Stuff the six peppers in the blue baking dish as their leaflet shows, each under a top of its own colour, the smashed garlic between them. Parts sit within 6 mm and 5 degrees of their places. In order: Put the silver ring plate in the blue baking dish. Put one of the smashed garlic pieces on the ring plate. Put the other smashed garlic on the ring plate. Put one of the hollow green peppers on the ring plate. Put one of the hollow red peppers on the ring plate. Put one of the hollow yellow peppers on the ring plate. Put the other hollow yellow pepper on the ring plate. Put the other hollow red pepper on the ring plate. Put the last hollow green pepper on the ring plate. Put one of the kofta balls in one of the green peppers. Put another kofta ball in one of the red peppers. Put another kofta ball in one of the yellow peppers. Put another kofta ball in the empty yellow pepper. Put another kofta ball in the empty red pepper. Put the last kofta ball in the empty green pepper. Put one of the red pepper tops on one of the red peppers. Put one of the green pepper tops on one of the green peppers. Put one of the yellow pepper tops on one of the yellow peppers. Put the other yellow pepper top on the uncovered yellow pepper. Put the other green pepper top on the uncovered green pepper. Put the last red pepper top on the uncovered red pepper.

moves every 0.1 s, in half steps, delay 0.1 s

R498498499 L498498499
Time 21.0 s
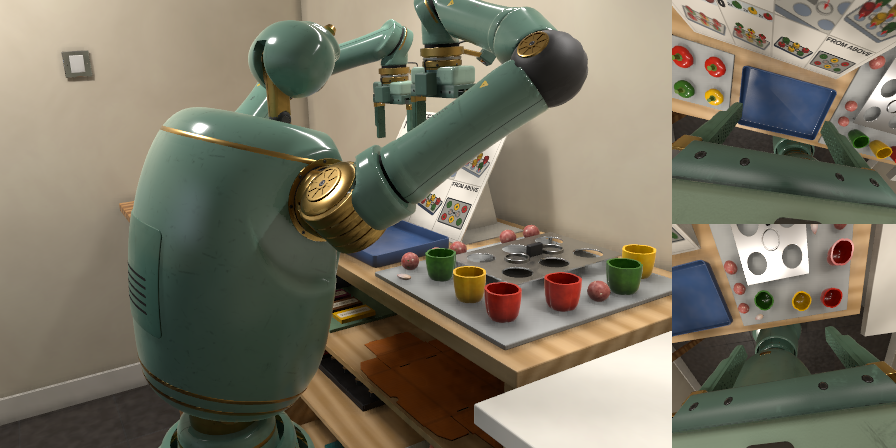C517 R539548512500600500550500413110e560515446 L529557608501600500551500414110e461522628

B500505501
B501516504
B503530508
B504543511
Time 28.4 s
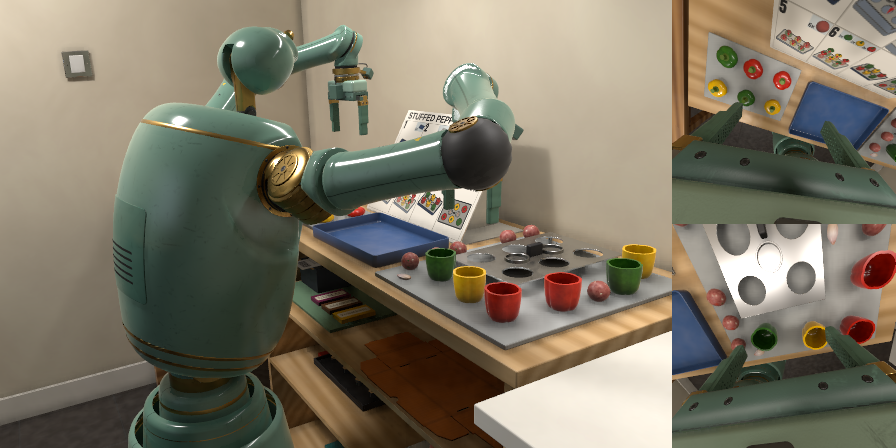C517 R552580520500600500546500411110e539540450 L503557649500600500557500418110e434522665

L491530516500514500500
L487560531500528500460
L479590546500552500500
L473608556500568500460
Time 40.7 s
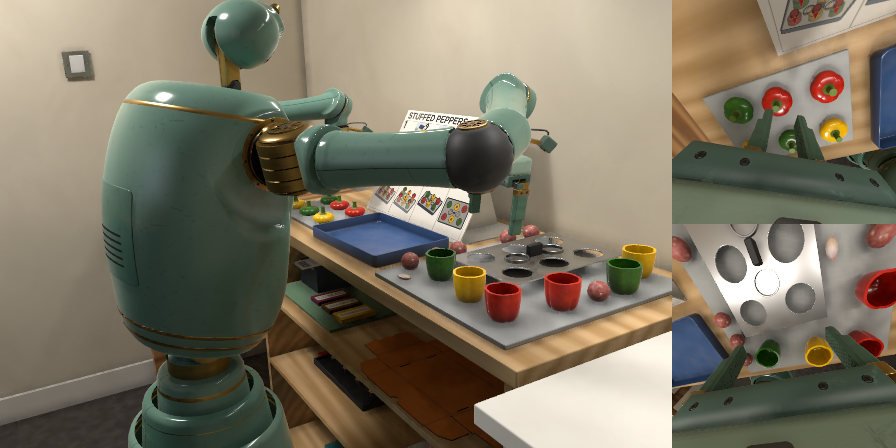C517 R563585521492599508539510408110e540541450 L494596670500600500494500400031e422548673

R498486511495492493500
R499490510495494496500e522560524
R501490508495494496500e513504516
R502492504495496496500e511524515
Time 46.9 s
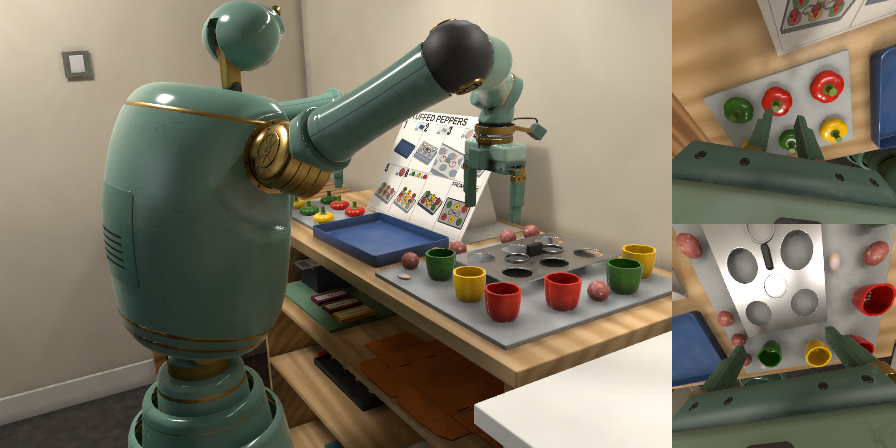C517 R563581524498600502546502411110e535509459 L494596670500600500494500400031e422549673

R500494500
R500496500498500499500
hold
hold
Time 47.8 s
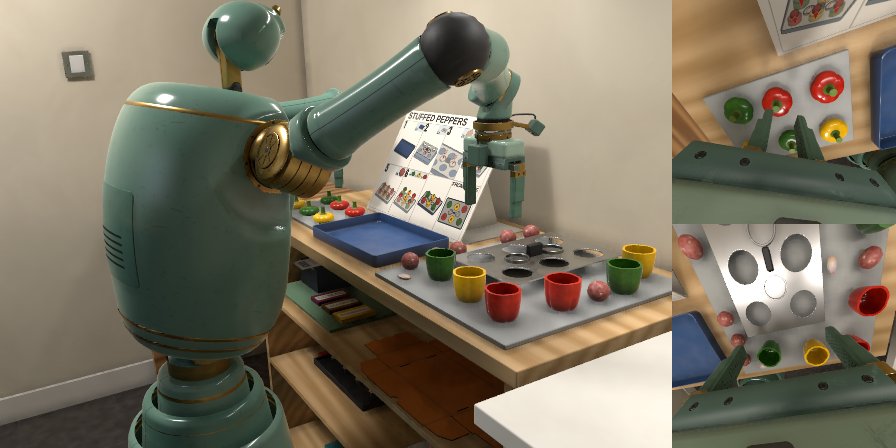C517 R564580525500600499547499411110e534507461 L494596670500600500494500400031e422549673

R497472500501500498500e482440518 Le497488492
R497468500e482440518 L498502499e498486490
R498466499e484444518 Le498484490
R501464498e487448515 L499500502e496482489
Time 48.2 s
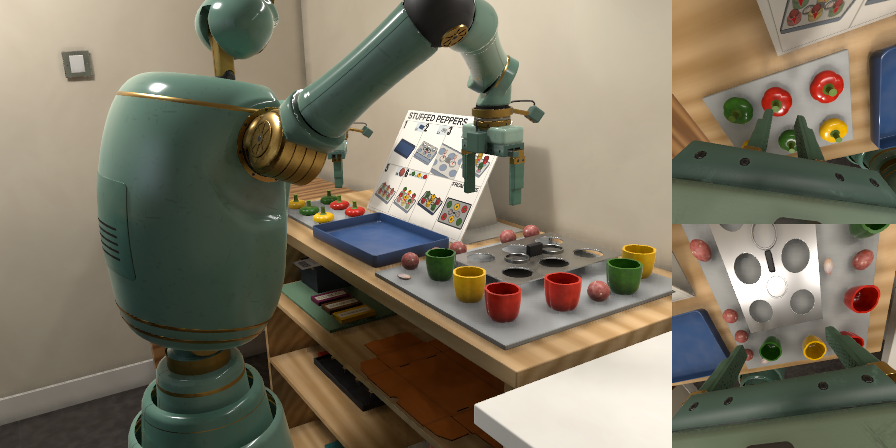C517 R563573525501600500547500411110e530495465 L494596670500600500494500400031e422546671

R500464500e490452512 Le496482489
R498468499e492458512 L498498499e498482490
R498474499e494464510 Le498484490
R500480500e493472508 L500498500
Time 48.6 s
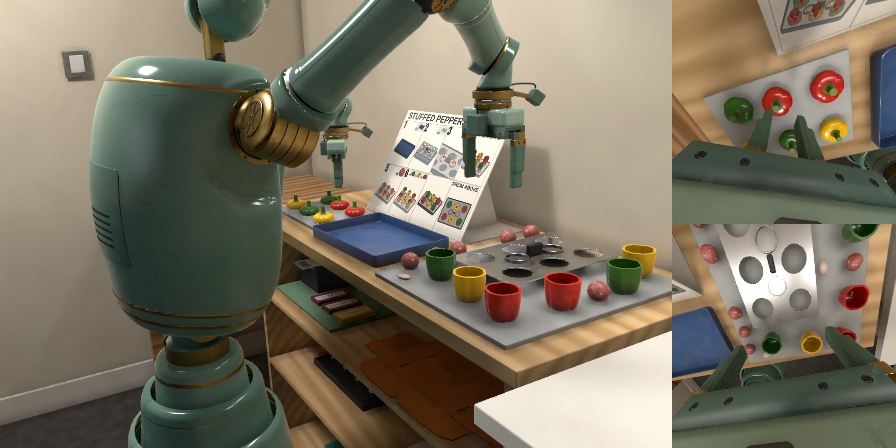C517 R563566525501600500546500411110e528484468 L494596670499600500494500400031e422542669

R500490500e498484509 L498496499
L498498499
R500498500500500500500
hold
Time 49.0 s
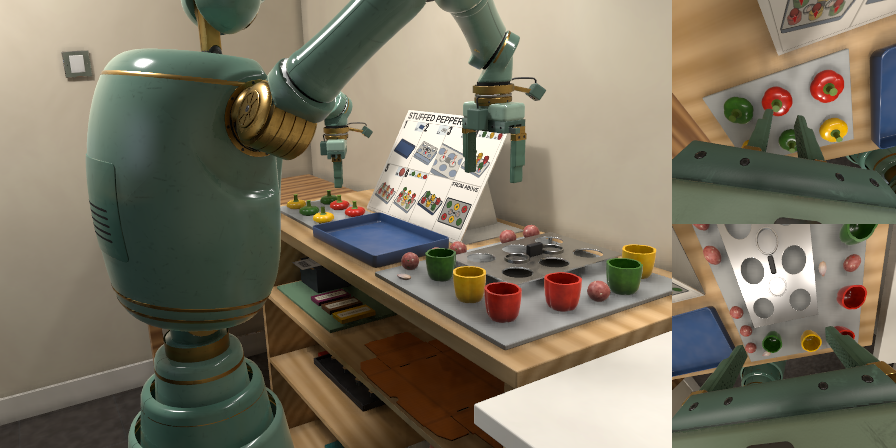C517 R563564525500600500547500411110e527480469 L494596670499600500494500400031e421540668

hold
hold
hold
R502496494
R506492484501504498500
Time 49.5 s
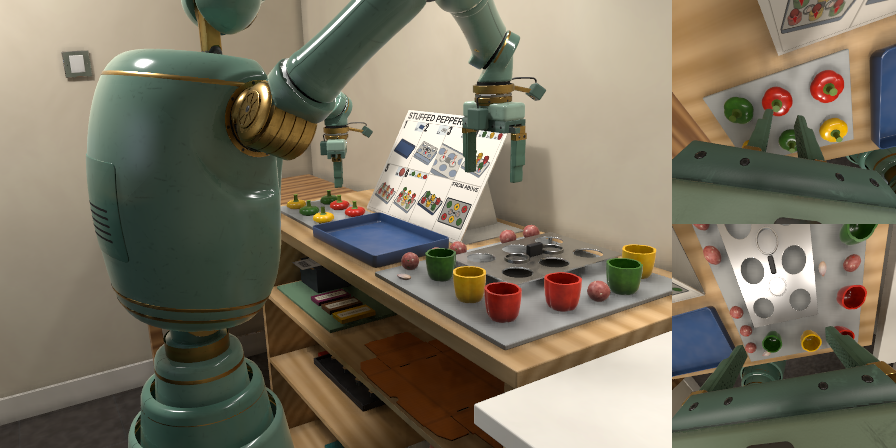C517 R564564525500600500547500412110e527480469 L494596670500600500494500400031e421540668

R511488472500508497500
R514484462500512497500
R518482452503514497500
R517482441504516495500
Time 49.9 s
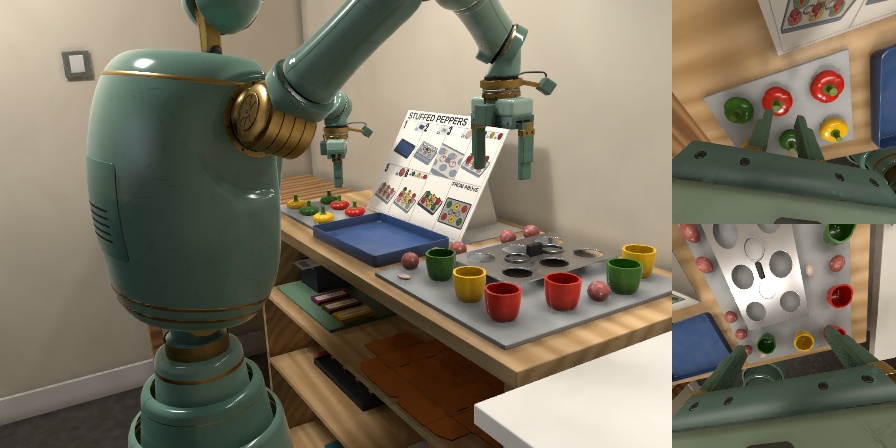C517 R567561518502600500540499408110e525480465 L494596670500600500494500400031e421540668

R516482432504520495500
R513484427504522498500
R510490424506522500500e471526438
R505498423506522500500e472536434
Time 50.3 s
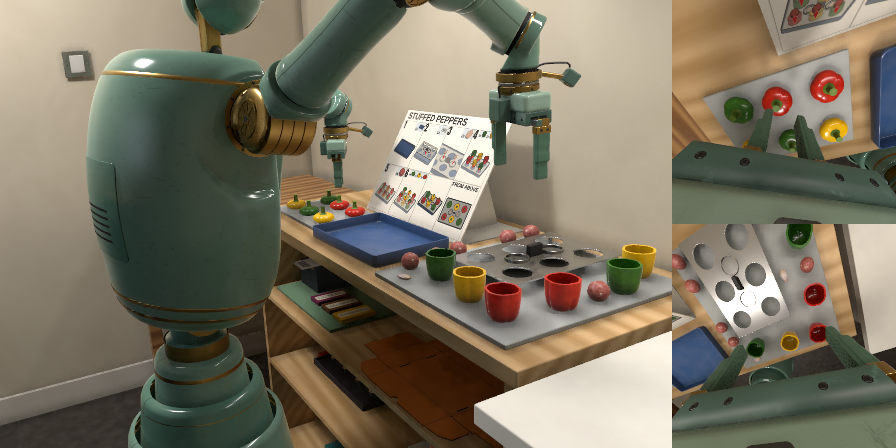C517 R570558503505600504526503403110e519482453 L494596670500600500494500400031e421540668

R501508425509522502500e471544436
R495518432509522505500e476552439
R489528443509518508500e480560443
R487536457511514509500e485566450
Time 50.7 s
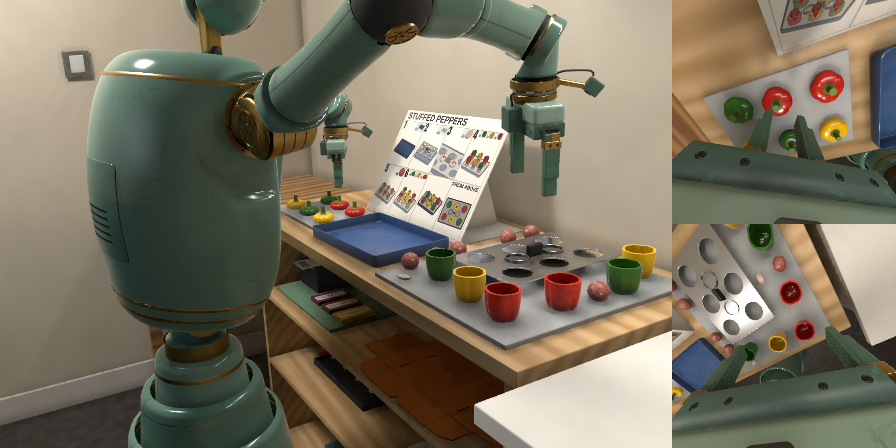C517 R570561487504599511509511401110e513493438 L494596670500600500494500400031e421540668

R485544471512510510500e493574459
R485550490511506512500e500578469
R485550508511500512500e511580481
R486548525508496512500e521580491
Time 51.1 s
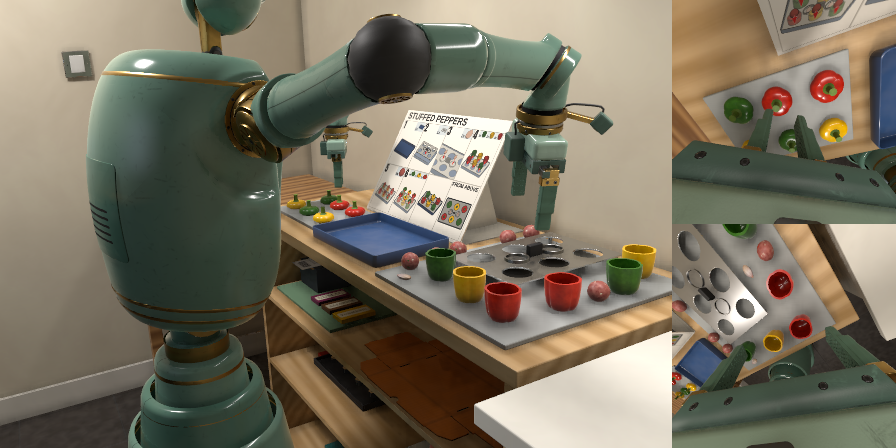C517 R567569482498598520502520402110e511509428 L494596670500600500494500400031e421540668

R487544539507490511500e529574503
R490538549505486507500e536568513
R493530557503484505500e541556522
R496520563500482503500
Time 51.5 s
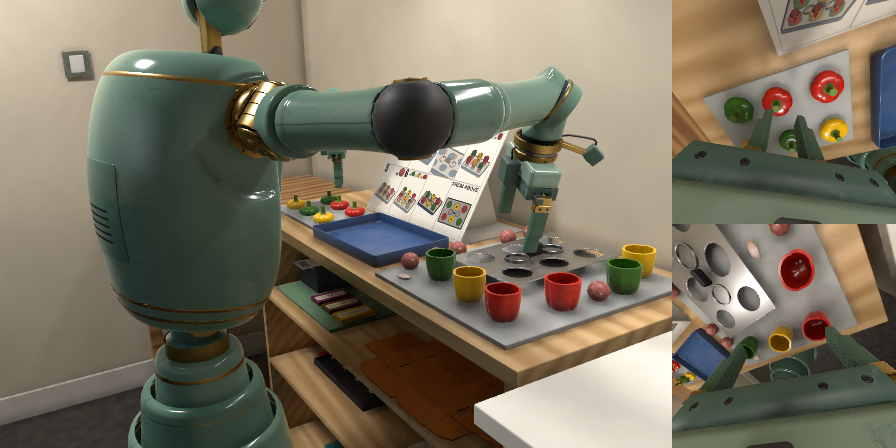C517 R565580492488596525508526404110e516525429 L494596670500600500494500400031e421540668

R498514561496480499500e548536539
R502504559493478496500e547522543
R503496558492478493500e546508545
R505490552491480492500e542498544
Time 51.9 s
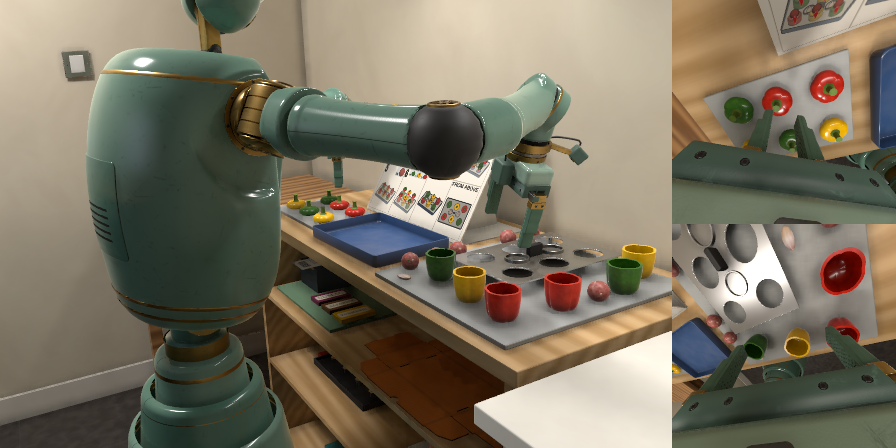C517 R565583505485597519523523405110e527533437 L494596670500600500494500400031e421540668

R508486546488482490500e536492541
R507484538489484488500e531486540
R507482532489484488500e527482536
R509480526489488488500e522484532
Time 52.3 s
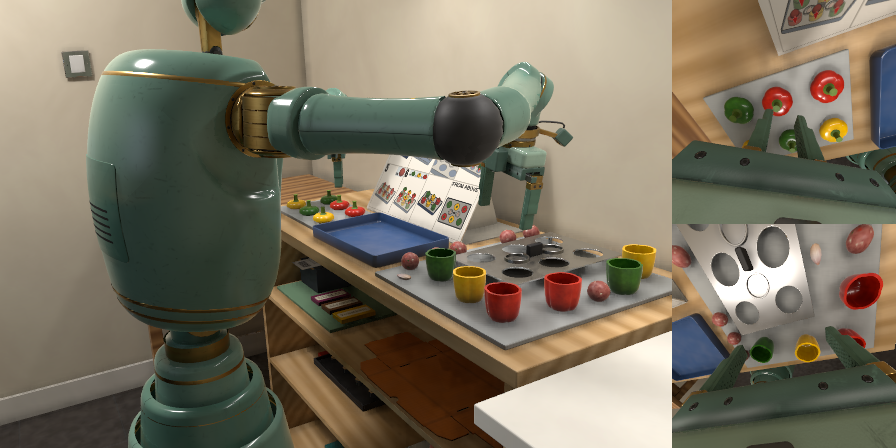C517 R567580515491599509537512408110e535531447 L494596670500600500494500400031e421540668

R509482521491490489500e515482523
R507484514492492491500e511480520
R507486511494494492500
R505490507497496495500
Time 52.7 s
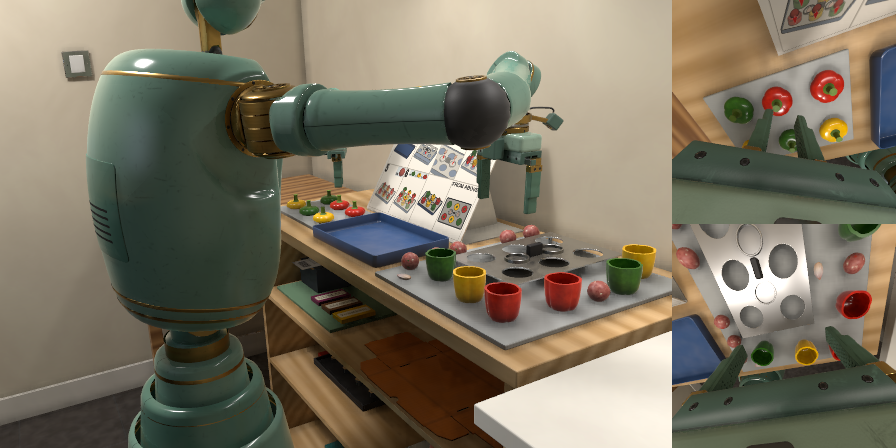C517 R569576519498600501545502410110e539527453 L494596670500600500494500400031e421540668

R502494504498498496500
hold
R498498499
hold
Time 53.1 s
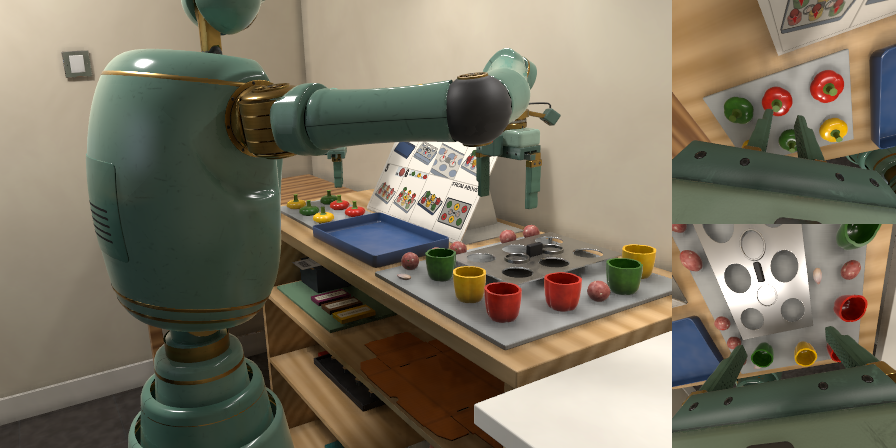C517 R569575520500600500546500411110e540527454 L494596670500600500494500400031e421540668

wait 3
R499498502
R498498506
hold
hold
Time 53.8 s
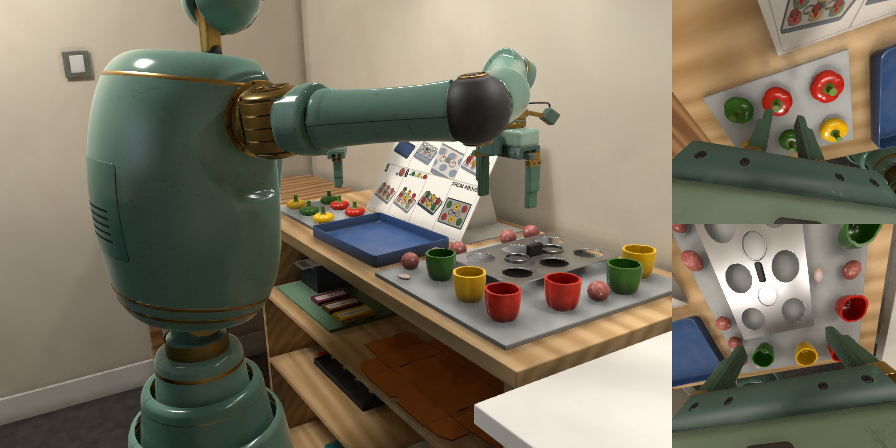C517 R569575521500600500546500411110e540526455 L494596670500600500494500400031e421540668

hold
R508512509
R521526521500500500462
R539542534
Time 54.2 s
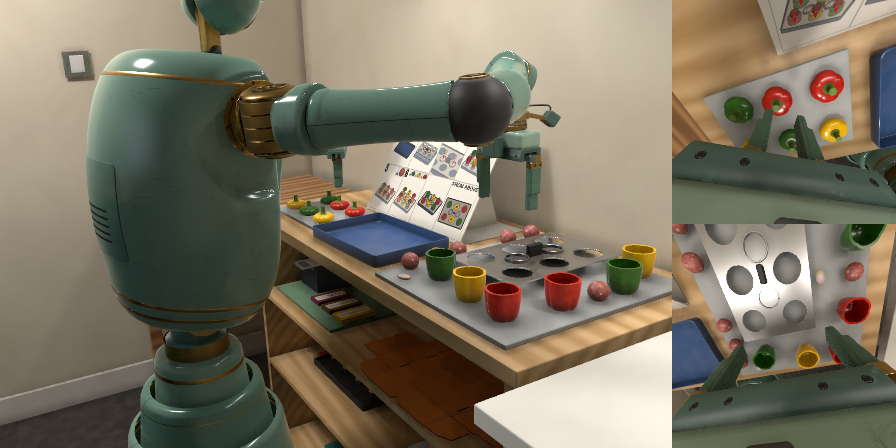C517 R570577522500600500546500411110e541527456 L494596670500600500494500400031e421540668

R553558546500500500460
R556564551
R558560549501500498460
R546544539501500498461
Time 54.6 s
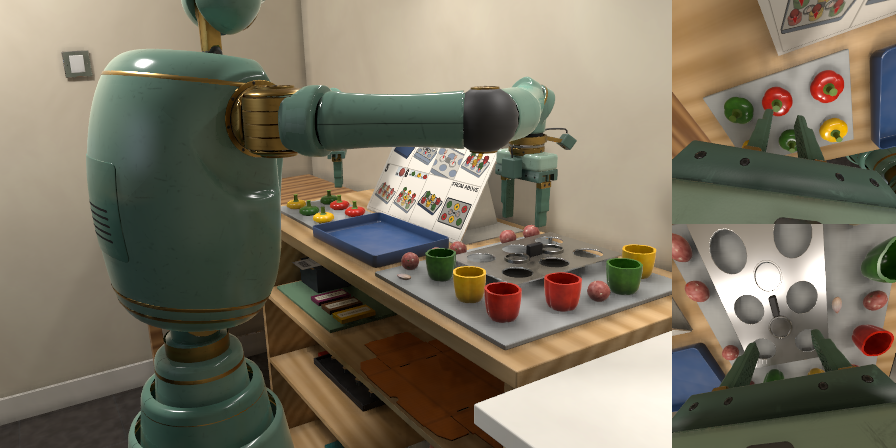C517 R582590532499600499546500411064e546532468 L494596670500600500494500400031e421540668

R532528527
R515512513
R505502504
hold
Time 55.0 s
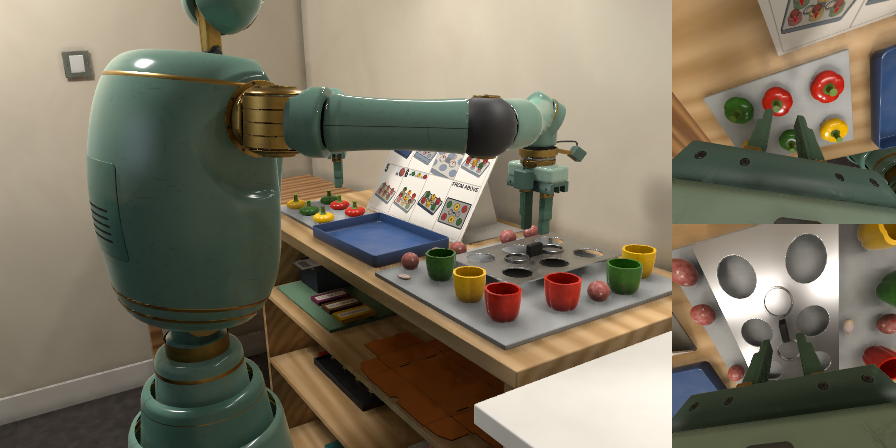C517 R588595537499600500546500411035e549535478 L494596670500600500494500400031e421540668

hold
R498518499
R500536497501500498500
R501546498e500514503
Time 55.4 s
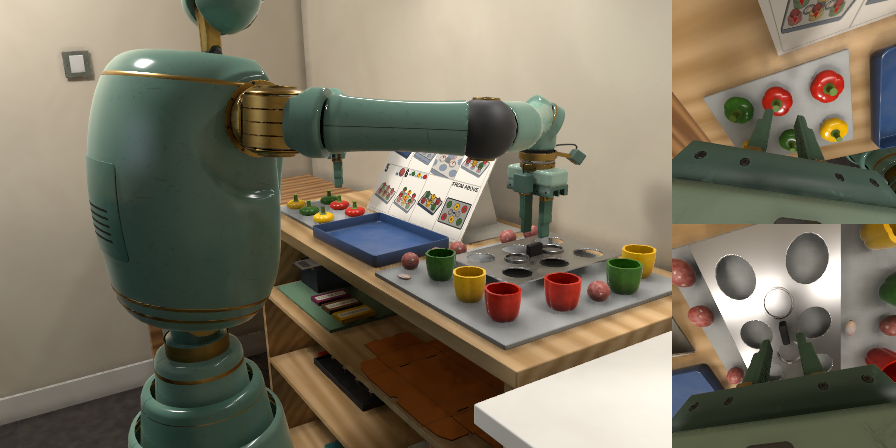C517 R588598537499600500546500411035e548536478 L494596670500600500494500400031e421540668

R500548500
R500530500
R498510499500500500465
R498502499
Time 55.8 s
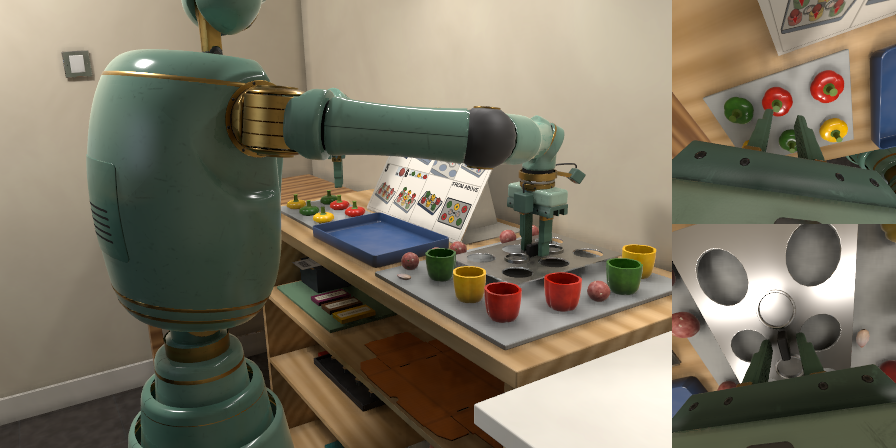C517 R588606537500600500546500411032e548539478 L494596670500600500494500400031e421540668

hold
hold
R500496500
R500478500
R498454499
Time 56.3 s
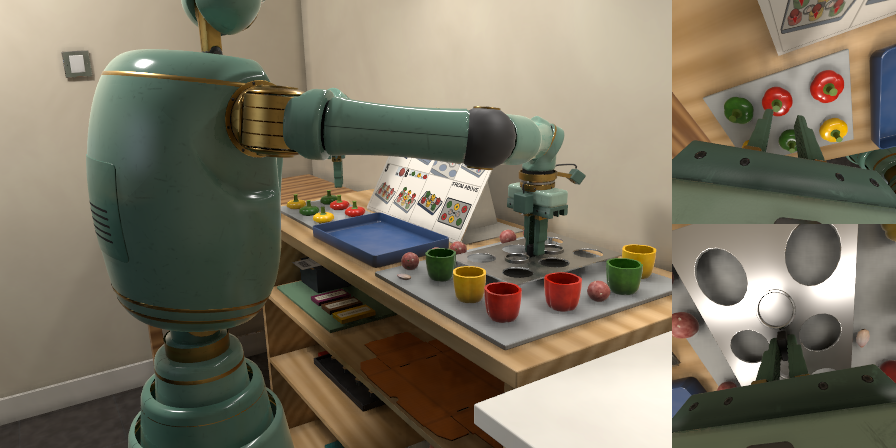C517 R588606537500600500546500411012e548540478 L494596670500600500494500400031e421540668

R497428500
R492416501
R463436500500492500500
R429464500500480500500
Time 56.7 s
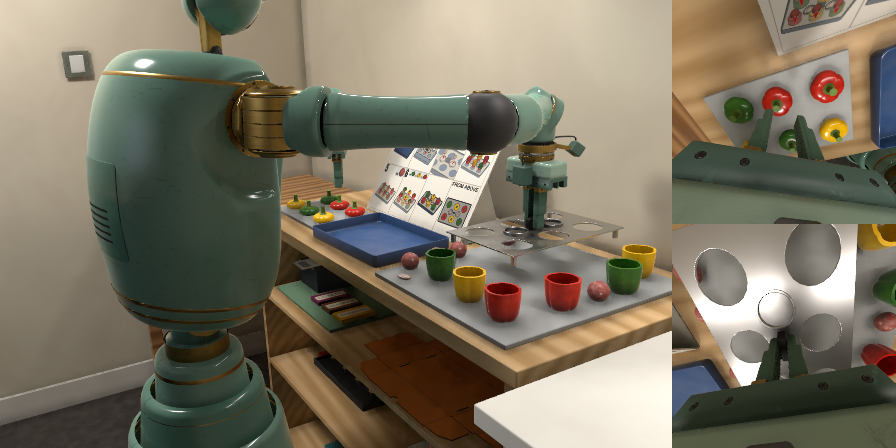C517 R587592537500600500547500411012e548534477 L494596670500600500494500400031e421540668

R411480500500460500500
R402490500500440500500
R408496503499430502500
R415498504500428503500
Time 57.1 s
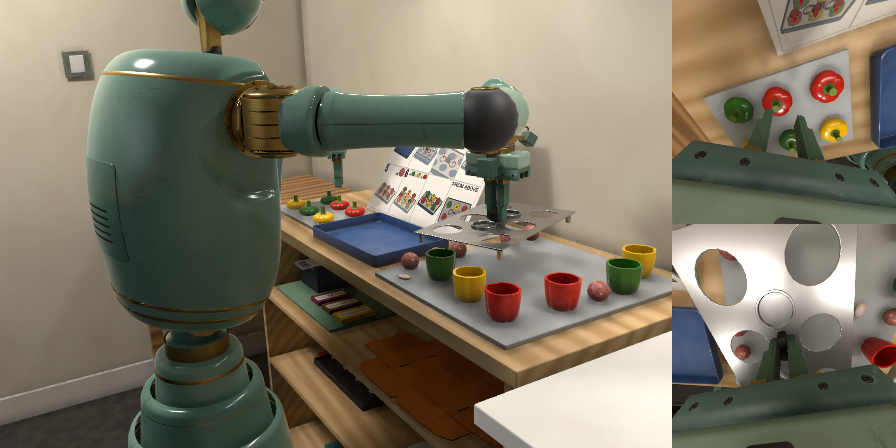C517 R567588538501600500575499434012e546532469 L494596670500600500494500400031e421540668

R420498510500428503500
R423498519500428500500
R427498530500428500500
R431496538499428502500
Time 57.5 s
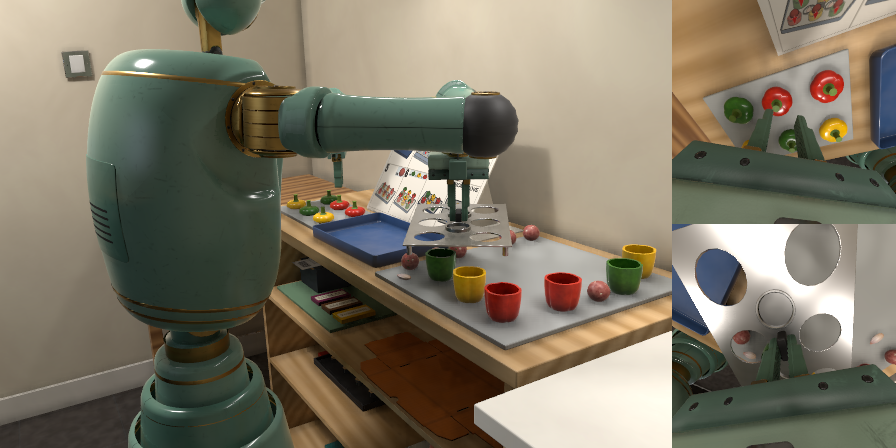C517 R550588541501600500599500484012e546533468 L494596670500600500494500400031e421540668

R432496552499428502500
R434498565502432501500
R439498577502446501500
R448498585500462500500
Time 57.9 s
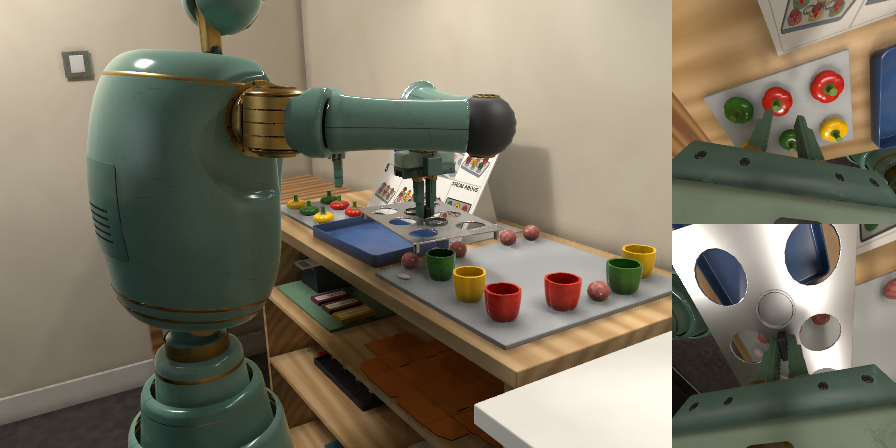C517 R535588554499600500593500537012e549535481 L494596670500600500494500400031e421540668

R453498589501480498500
R453498589
R453500589
R454504590
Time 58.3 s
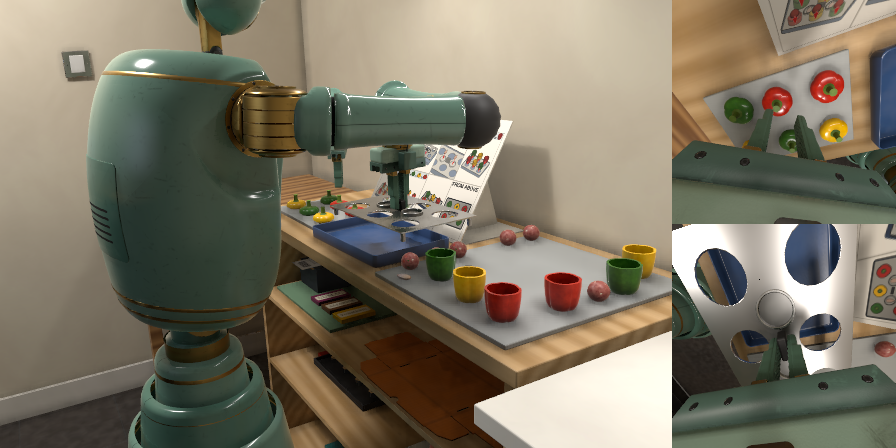C517 R525589574500600500587500549012e549536503 L494596670500600500494500400031e421540668

R454512590
R459522581
R473532556
R487538528
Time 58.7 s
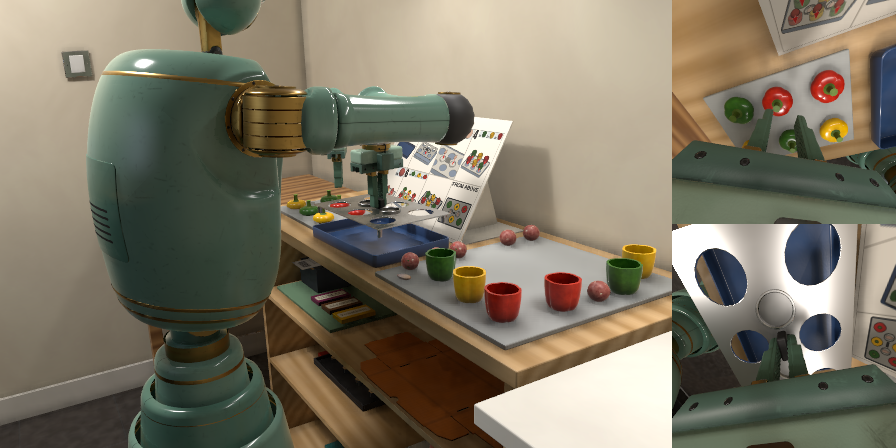C517 R515593592500600499587500549012e543537524 L494596670500600500494500400031e421540668

R495524509502502501500
hold
hold
R500498500
hold
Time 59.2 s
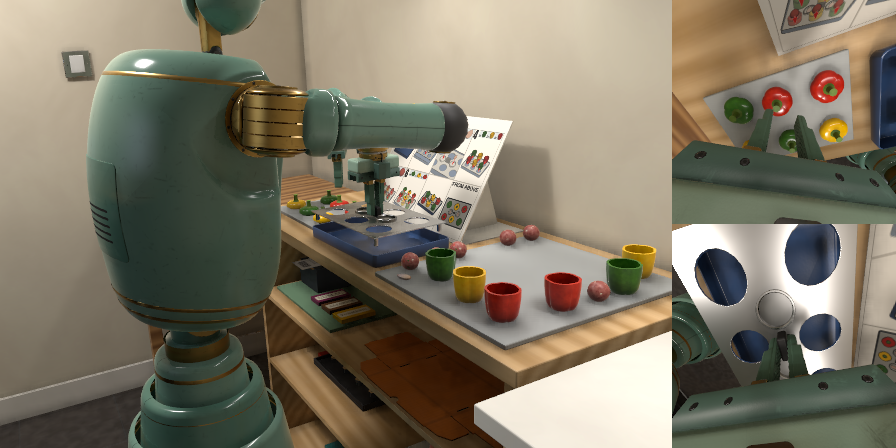C517 R514598594499600500587500549012e541541527 L494596670500600500494500400031e421540668

R503504503498502499500
R503512505497504497500
R500526503
R500536500
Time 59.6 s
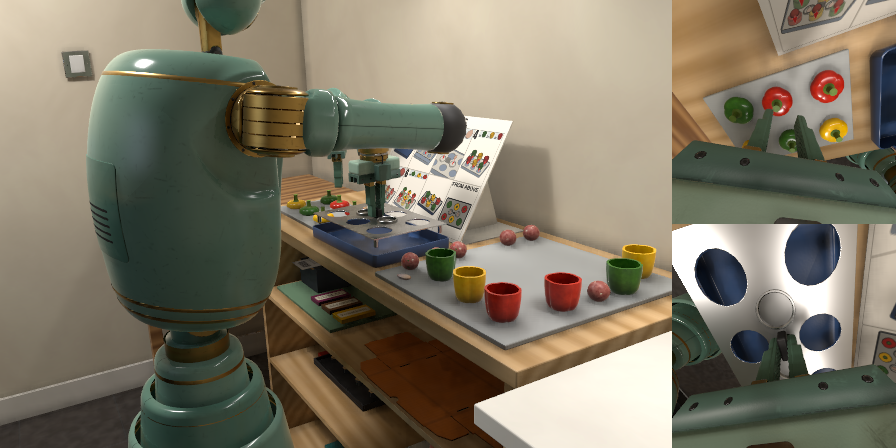C517 R515600595500600499588500547012e540542529 L494596670500600500494500400031e421540668

R500536500e494534498
R498528499
R498514499
hold
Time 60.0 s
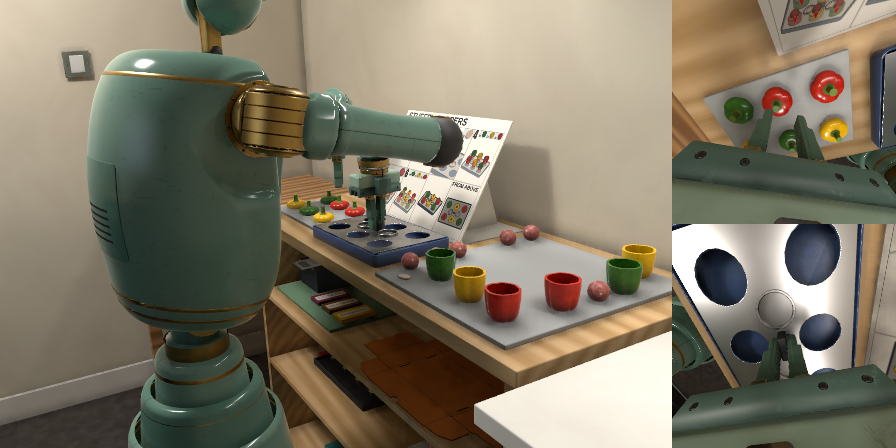C517 R515608595500600499588500547012e539548529 L494596670500600500494500400031e421540668

R500498497
hold
R498500499498500499517
hold
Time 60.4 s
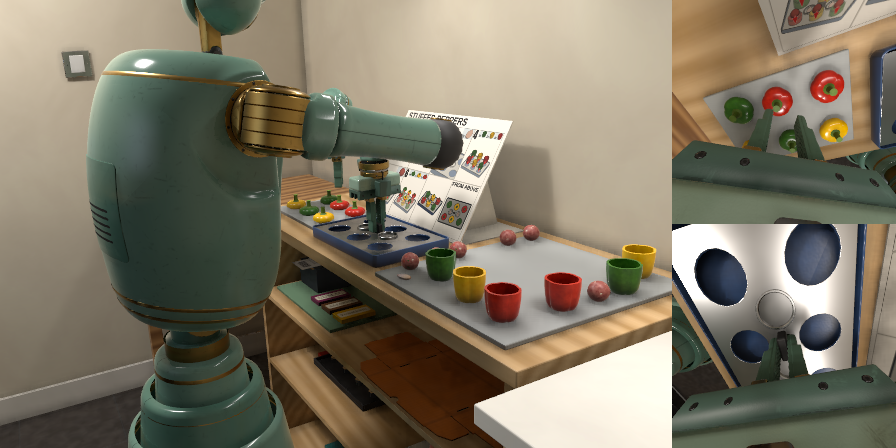C517 R515608595501600499588500547012e539549528 L494596670500600500494500400031e421540668

hold
hold
R501494498
R500468500
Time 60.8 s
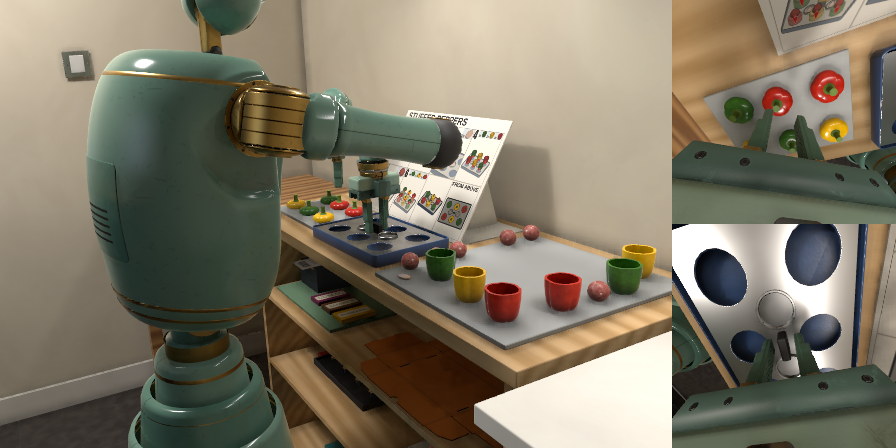C517 R515608595501600498588500547029e539548529 L494596670500600500494500400031e421540668

R501442493
R504446461500498500500
R508466426499494502500
R512482400500490503500
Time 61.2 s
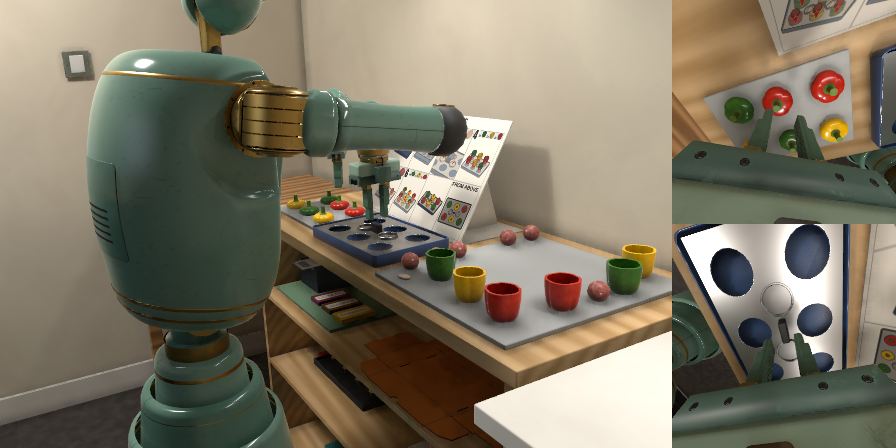C517 R516599592501600499588499548029e542542526 L494596670500600500494500400031e421540668

R514490388502486501505
R514494385500482500500
R515496384499482502500e514504385
R515496384499482502500e504506382
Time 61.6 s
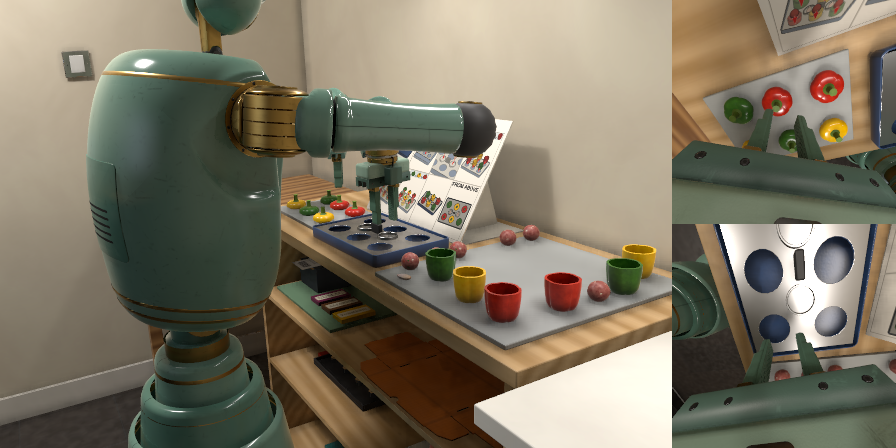C517 R519596569501600500582499557034e549540503 L494596670500600500494500400031e421540668

R514496383497484500500e494500379
R512498384497488500500
R514502388499492502503
R510508414499496502500
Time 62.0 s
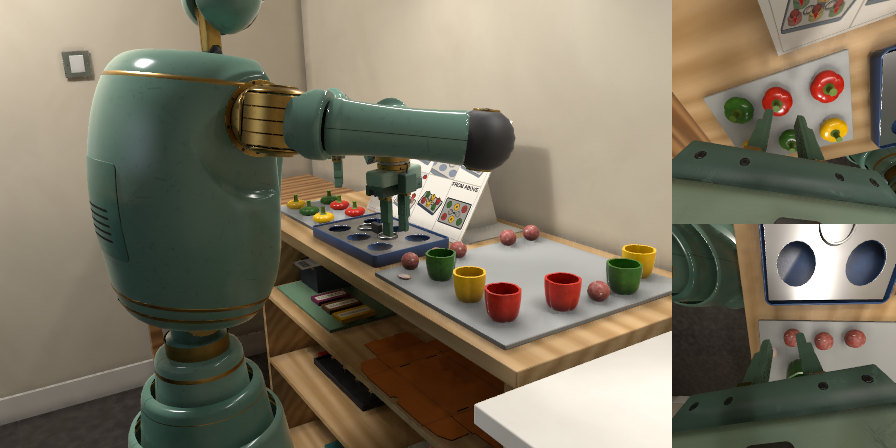C517 R522595543501600500575499566034e548540476 L494596670500600500494500400031e421540668

R505510441497498500495
R502506470
hold
hold
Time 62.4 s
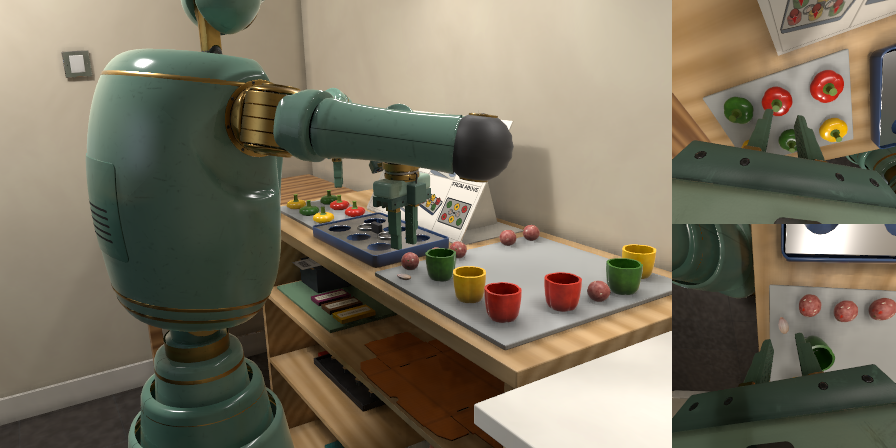C517 R524597529500600500574500567031e542540460 L494596670500600500494500400031e421540668

hold
hold
hold
R500526500502500501500
R502556501
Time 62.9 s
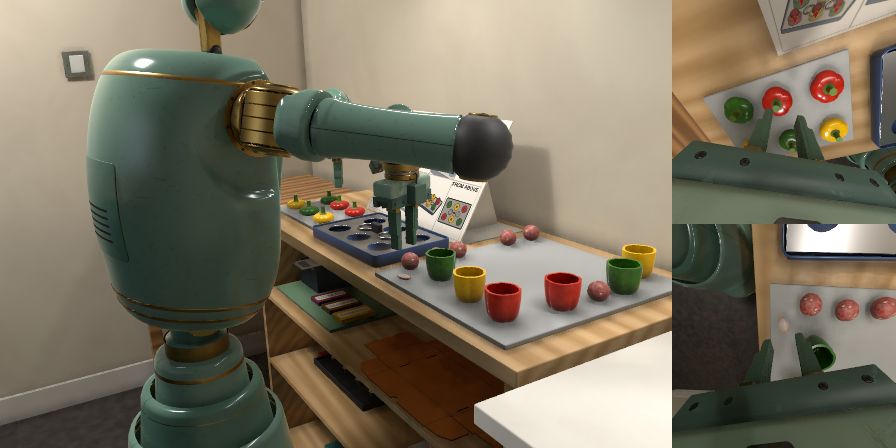C517 R524597529500600499574500567031e542540460 L494596670500600500494500400031e421540668

R500568500
R499566502501500498500
R499544502
R498516499501500498484
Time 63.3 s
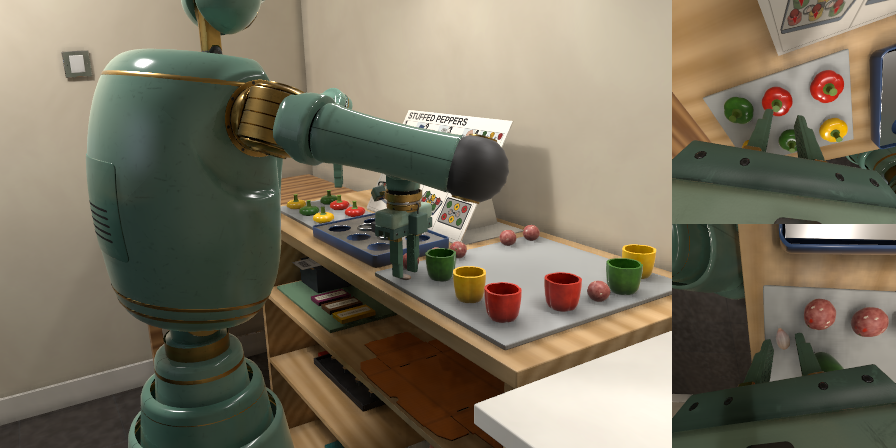C517 R524612530500600499574501567031e541547460 L494596670500600500494500400031e421540668

hold
hold
R500498500500500500497
R500494500
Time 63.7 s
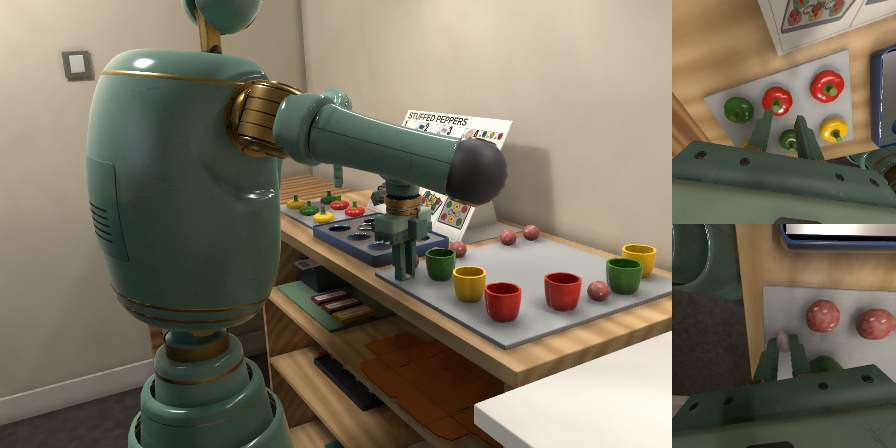C517 R524613529500600500574500567017e541548460 L494596670500600500494500400031e421540668

R500478500
R500456500500500500496
R499434502500500500508
R498422506
